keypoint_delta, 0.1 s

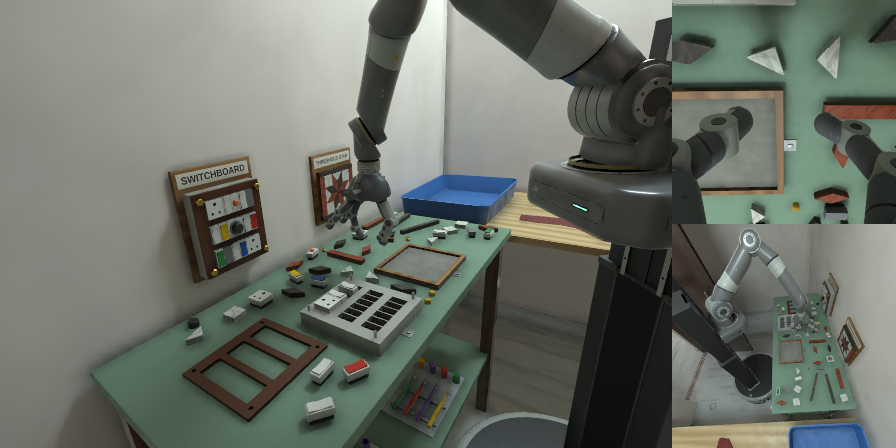R 70 348 890, -1 100 1, -75 -2 66, 53, tips 0 -39 176, 30 125 157, 0 37 178, -30 124 157. Base. Camera 1291, -2 33 94, 100 8 0

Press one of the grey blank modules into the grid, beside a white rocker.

R528500555501501497497500505t500499500i500500500m500500500r500500500 B500500500
